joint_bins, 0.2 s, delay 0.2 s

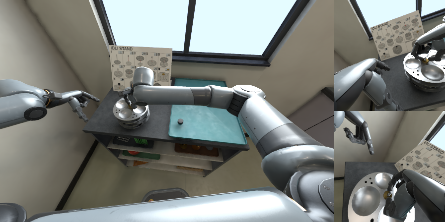R joints 71 31 -71 103 53 -62 62, 542 144 117, -13 15 -98, 85 53 -3, 8, tips 17 28 108, 25 60 109, 6 45 65, -13 42 58. L joints 52 117 -64 135 88 -28 46, 496 315 156, -2 -31 -95, -100 2 2, 70, tips 17 13 121, 29 -105 124, 6 -43 74, -13 -40 67. Torso joints 656. Base. Head -5 50. Camera 127 -7 546, 64 -6 -77, -9 -100 0

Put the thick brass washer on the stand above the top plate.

128 128 128 128 128 128 128 30 128 126 128 128 130 128 128 128 128 128 128 128 128 128 128 128 128 128 128 187 128 128 128 128 128 128 128 128 128 128 128 128 128 128 128 128 128 128
